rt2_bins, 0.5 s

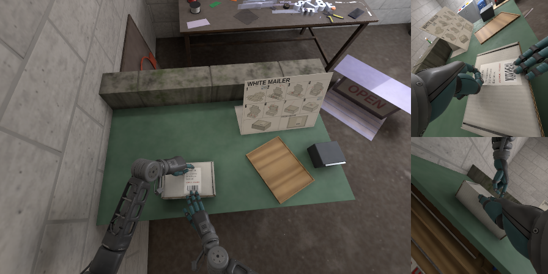R 221 30 888, 31 9 -95, 90 29 32, 30, tips 55 104 75, 27 143 97, 4 155 101, -18 145 97. L 408 97 949, -3 5 -100, -46 89 5, 0, tips 33 -78 95, 29 -110 122, 5 -40 64, -10 -38 59. Base. Head -5 66. Camera 220 -5 1742, 41 -4 -91, -9 -100 0

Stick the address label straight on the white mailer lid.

0 128 128 128 128 128 128 183 128 128 128 128 128 128 128 127 129 128 128 128 106 128 138 133 129 128 255 128 128 128 128 128 128 128 128 128 128 128 128 128 128 128 128 128
